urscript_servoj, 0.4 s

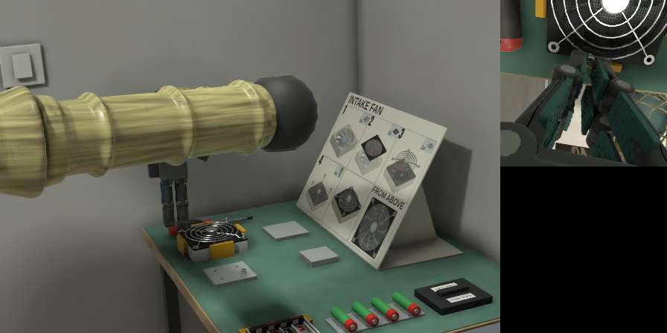R joints 86 6 82 90 -94 -82 -71, 672 228 77, -1 0 -100, -42 -91 0, 8. Torso joints 677. Base. Camera -108 -1119 631, 56 78 -28, 80 -60 -6
servoj([1.4982, 0.1047, 1.4320, 1.5633, -1.6342, -1.4262, -1.2447])
rq_move(237)
set_torso([0.677])
set_base([0.000, 0.000, 0.0000])

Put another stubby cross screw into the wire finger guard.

servoj([1.4815, 0.0332, 1.4323, 1.4730, -1.6441, -1.4178, -1.2360])
rq_move(254)
set_torso([0.678])
set_base([0.000, 0.000, 0.0001])
